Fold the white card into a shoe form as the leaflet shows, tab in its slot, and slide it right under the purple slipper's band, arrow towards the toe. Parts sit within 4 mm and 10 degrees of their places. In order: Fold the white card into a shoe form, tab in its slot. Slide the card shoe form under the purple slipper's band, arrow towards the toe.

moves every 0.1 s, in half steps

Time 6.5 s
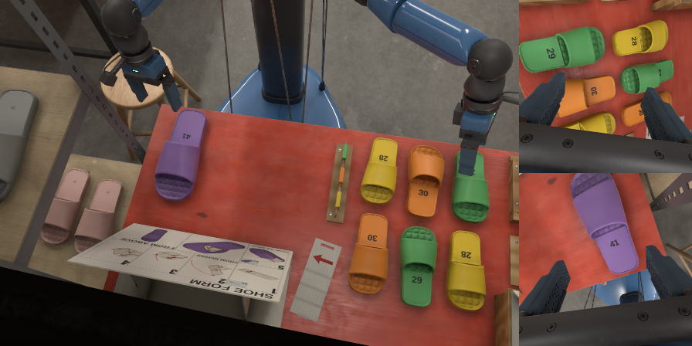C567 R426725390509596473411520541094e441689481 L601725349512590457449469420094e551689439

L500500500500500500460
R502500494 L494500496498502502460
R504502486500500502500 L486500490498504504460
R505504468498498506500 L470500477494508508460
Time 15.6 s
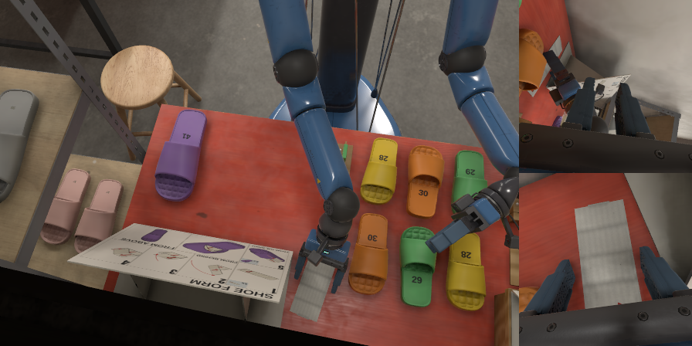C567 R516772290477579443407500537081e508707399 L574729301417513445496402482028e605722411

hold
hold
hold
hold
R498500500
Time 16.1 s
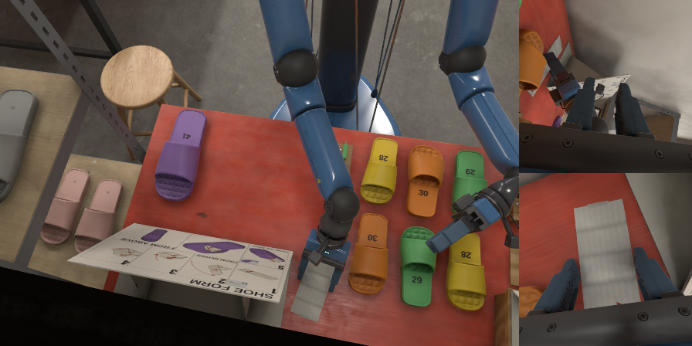C567 R517772291477579443407500537067e508707399 L574729301417513445496402482028e605722411

R498496500
R500484502
R504468502
R506452504
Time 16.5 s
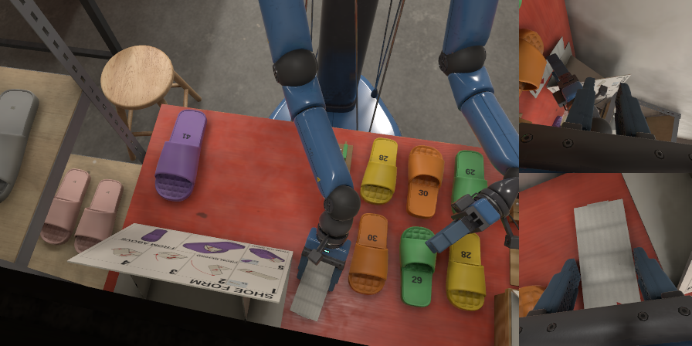C567 R517768291477579443407500537067e508708400 L574729301417513445496402482028e605722411

R510438506502498498500
R514432510504498498500 L496498500
R520428516506498498500 L486498496
R530426522508496498500 L472498490500502500500
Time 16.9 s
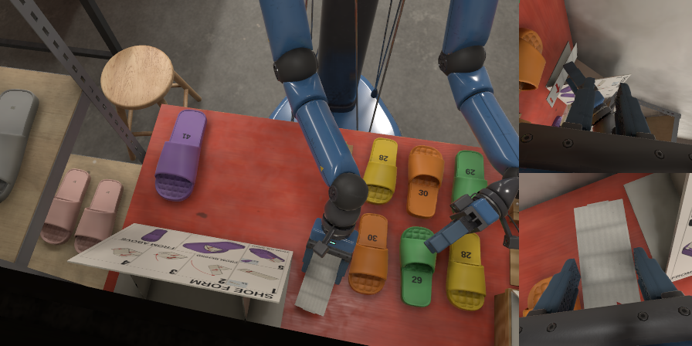C567 R520754293479581445407500536067e508709402 L573729301417513445496402482028e605722411

R540424528508494498500 L456496481500504500500
R548424533510492498500 L444496477500504500500
R550424537512492496500 L440494477500504500500
R550424537512492496500 L440496479502506500500
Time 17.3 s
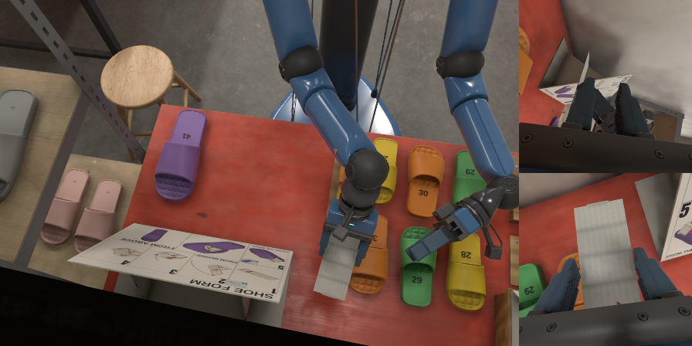C567 R530737300484585450405500530067e512708402 L562728297415513448496402482028e603720407

R548428535512492496500 L442494477
R542438529510494498500 L452496481500504500500
R528458520508496498500 L468496488
R516476510 L482498494
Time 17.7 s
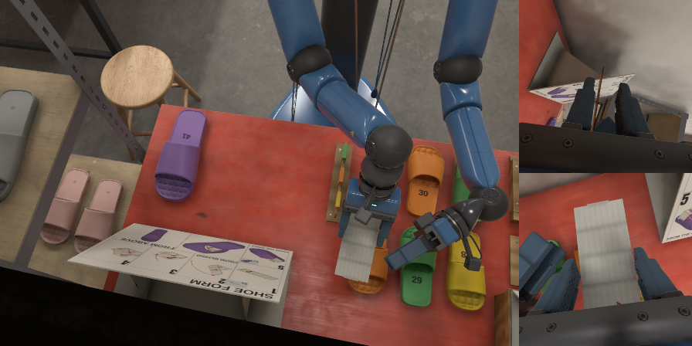C567 R538724306488589455403500526067e516705399 L551727293414513451495402482028e600718401

hold
hold
hold
B498498498
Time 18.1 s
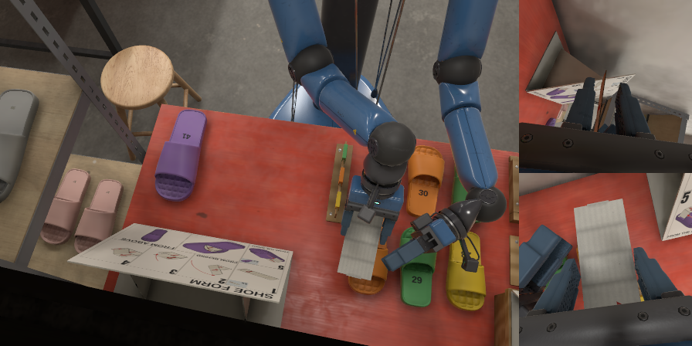C567 R539723307488589456403500526067e516705399 L550727292414513451495402482028e600718401

B492492491
B483483482
B475475474
B468469468
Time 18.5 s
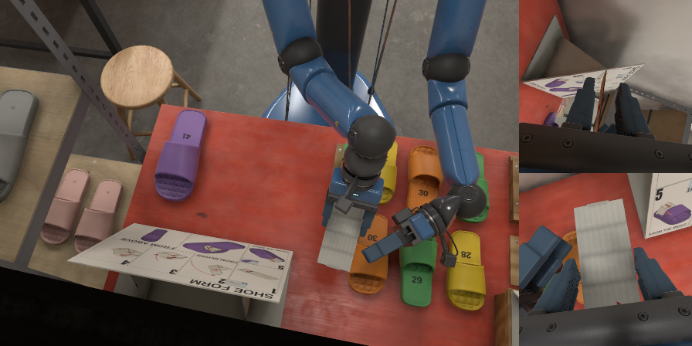C567 R526724314486589457405499531067e507705408 L537728299411513455495402482028e591718406

B464466463
B462464461
B463465461
B465468464
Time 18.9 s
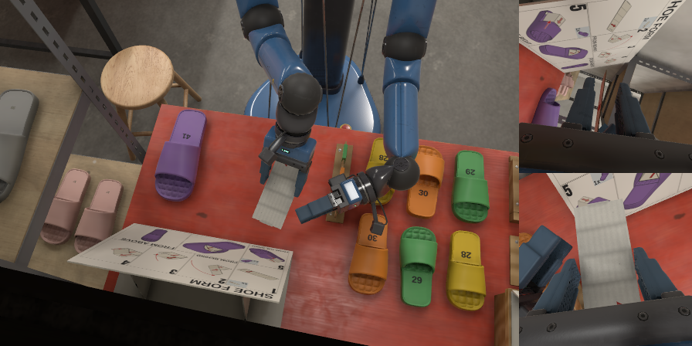C567 R494723337481589458409500541067e488705431 L503727321407513466492402483028e570718420

B470472468
B477478475
B485485483
B493493492
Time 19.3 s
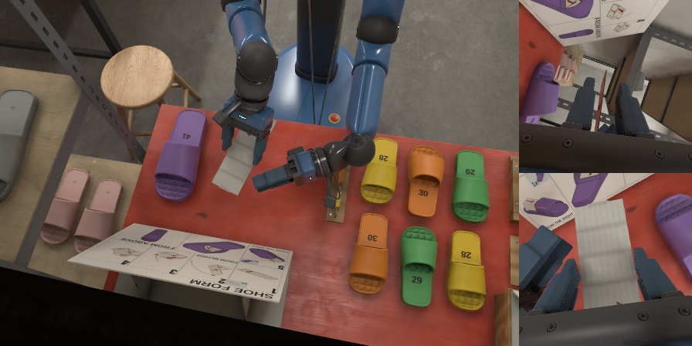C567 R475722355478589460413501549067e476705449 L483726338405513473491402484028e558718431

hold
hold
hold
hold
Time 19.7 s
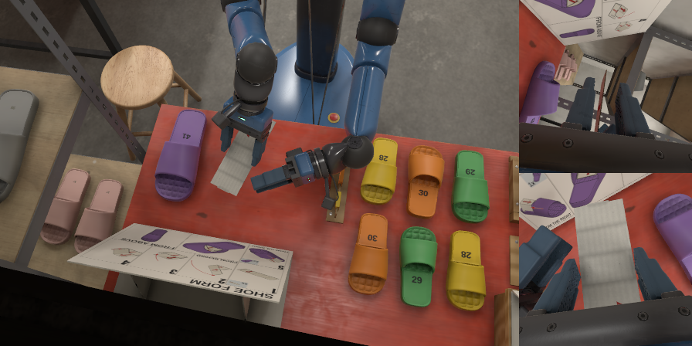C567 R476723353478589460413500549067e476705449 L483727337404513474491402483028e557718431

hold
hold
hold
hold
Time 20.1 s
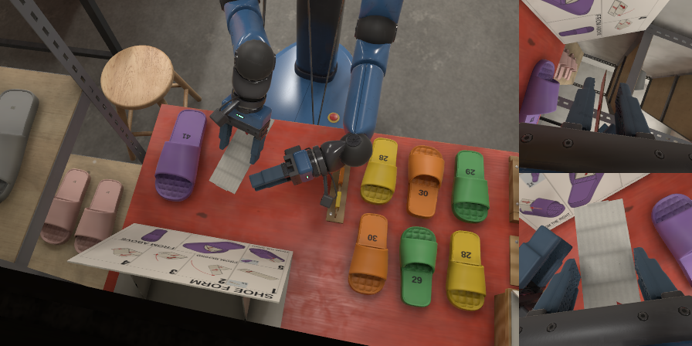C567 R475723354478589460413500549067e476705449 L482727338404513474491402484028e557718431

hold
L493500498500500500496
L485500497
L478500495
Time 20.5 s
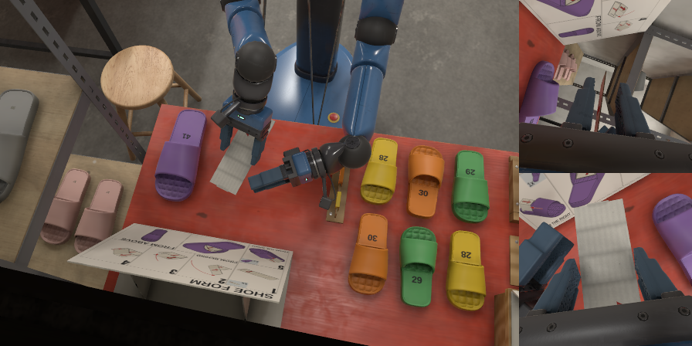C567 R475723354478589460413500549067e476705449 L481727337404513474491402484028e557718430

L476502494500502500500
L478504493
L482502494
L487502497
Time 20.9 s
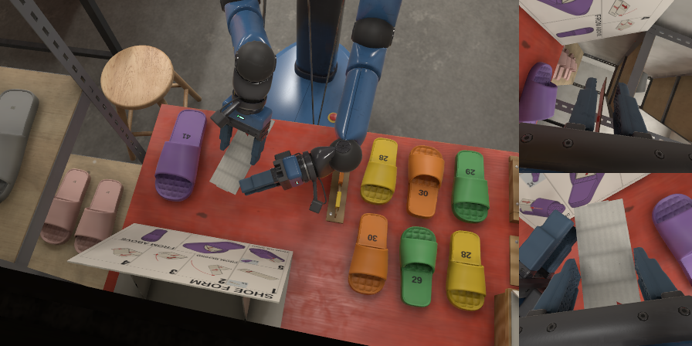C567 R475723354478589460413500549067e476705449 L476728336404513475491402484024e554716427

L491500498
hold
hold
L500498500500500500476
hold
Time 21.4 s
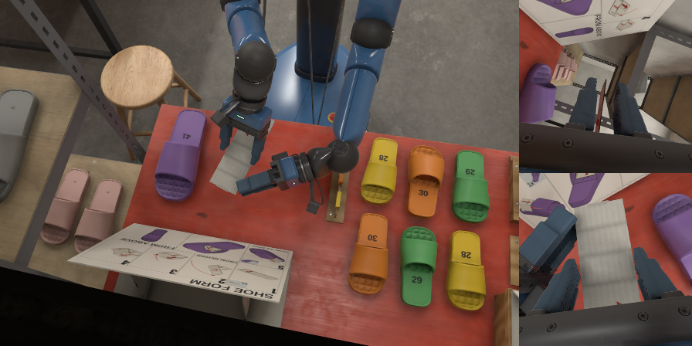C567 R475723354478589460413500549067e476705449 L475728335404513475491402484024e554716427

hold
hold
hold
hold
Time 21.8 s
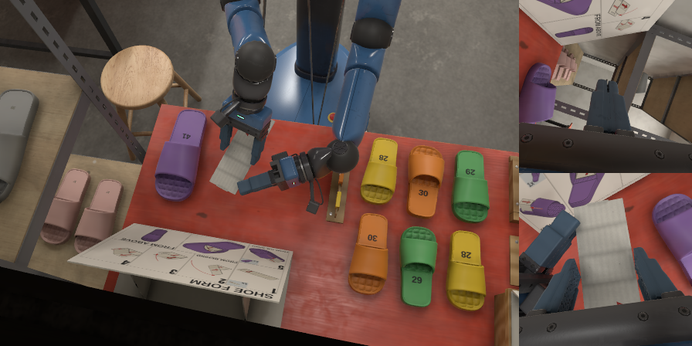C567 R475723354478589460413500549067e476705449 L475728335404513475491402484000e554716427

hold
hold
R500500500500500500513
hold
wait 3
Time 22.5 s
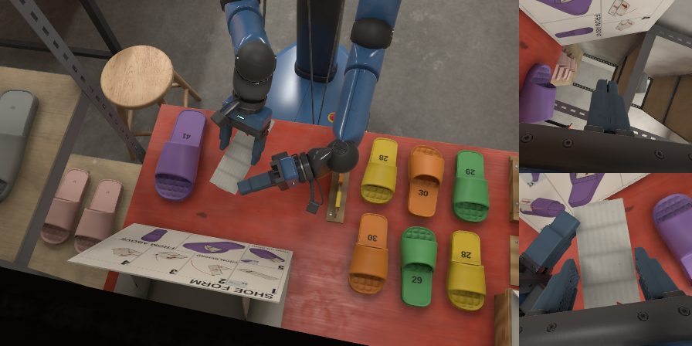C567 R475723354478589460413500549077e476705449 L475728335404513475491402484000e554716427

hold
R501494504
R504486507
R505476513
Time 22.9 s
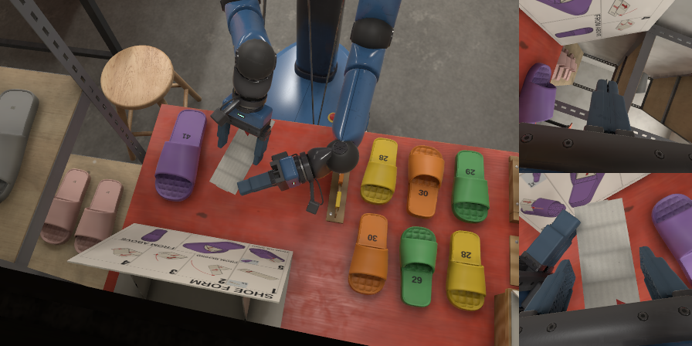C567 R475722355478589460413500549080e476705449 L475728335404513475491402484000e554716427

R507464519499500496500
R505464521499498486464
R499476523498496474500 L502502500
R492490525495496462500 L502502500502498500500
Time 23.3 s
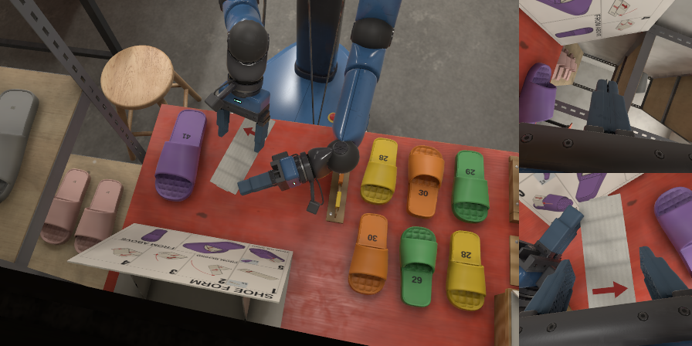C567 R476715359488590458413510547080e474706450 L475728335404513475491402484000e554716427

R488500526495494452500 L502502500503498497500
R485502524495492446500 L502504501505500497500
R485502522497492443500 L504506501505500497500
R489502521498494443500 L504508501505500497500
